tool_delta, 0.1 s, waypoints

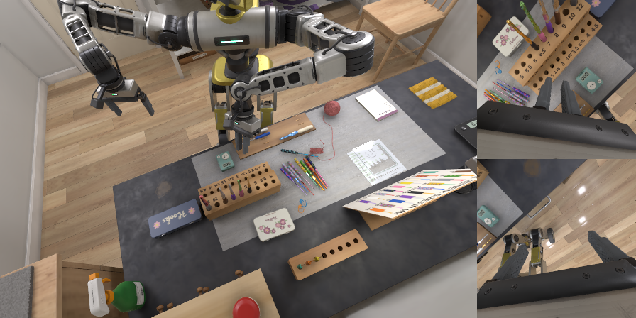R -419 581 525, 0 100 0, -100 0 6, 110. L -54 665 405, -8 91 -40, -77 19 61, 18. Base. Camera 835, -9 87 48, 99 10 0

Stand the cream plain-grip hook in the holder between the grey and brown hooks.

R500499501 L463498496497487509500 B500501500
